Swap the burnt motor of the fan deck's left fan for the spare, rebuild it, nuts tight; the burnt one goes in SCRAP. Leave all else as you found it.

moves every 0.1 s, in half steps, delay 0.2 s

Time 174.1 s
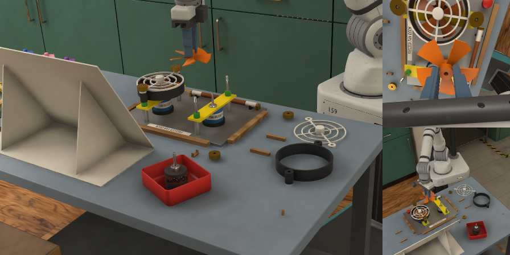C526 R493630621499600500533500594020e576540646

R549542447500470500500
R531540467500472500500
R515534485498474500500
R505520495498484500500
R500506498500494500500
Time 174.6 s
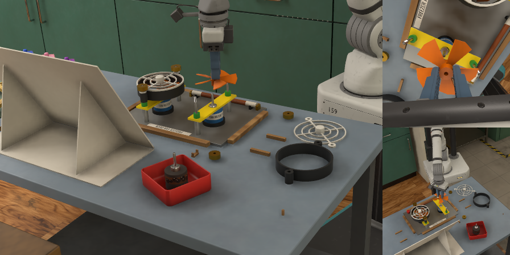C526 R506640607500600500507500600020e582539642

hold
R500500500
R500500502
R492502500
R484502501
R484504501
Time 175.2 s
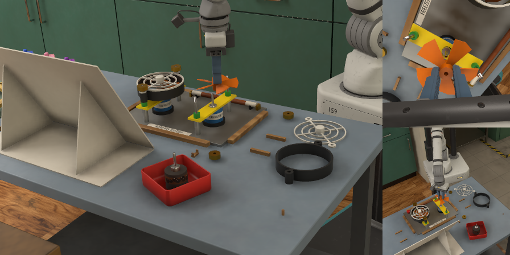C526 R507642606500600500502500600020e581539641

R489502502
R494504501
R498510500
R500514500
R502514500
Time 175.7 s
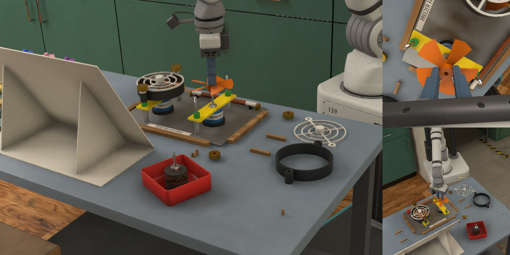C526 R503643607500600500502500600020e578541640

R500508500
hold
hold
hold
R500516500
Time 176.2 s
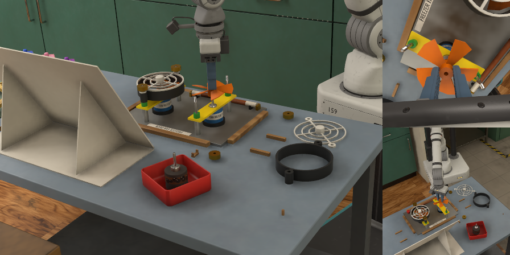C526 R503646607500600500502500600020e577541640

R500532500
R500532500
R500522500
R500512500
R500506500500500500510
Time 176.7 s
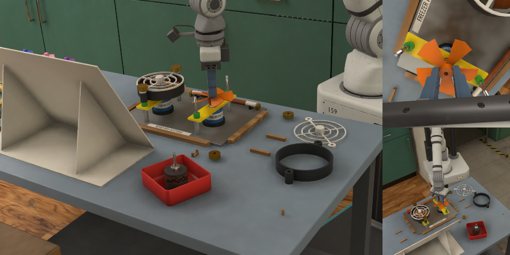C526 R503651607500600500502500600020e575542639

hold
hold
hold
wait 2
R500480498
R503464495
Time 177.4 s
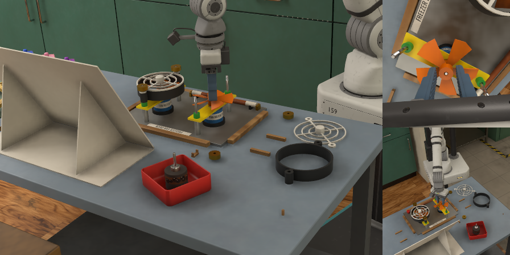C526 R503652607500600500502500600030e574542638

R514458480
R526464460
R541474437
R553486421500500500490
R559498412
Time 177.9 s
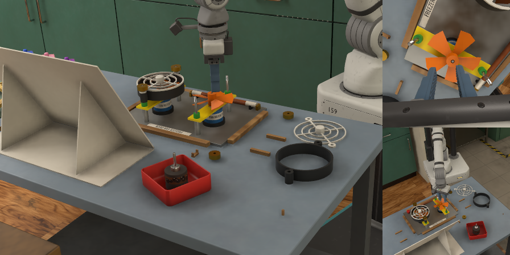C526 R507644600500600500502500600030e580540638

R559506408
R559512408
R559514410
R559518410
R559522410
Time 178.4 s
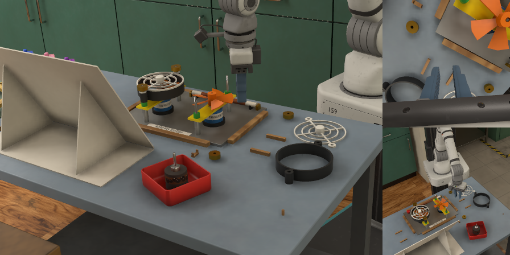C526 R521644579500600501502499600020e583541631

R559524410
R557526411
R556528413
R556530413
R552532423
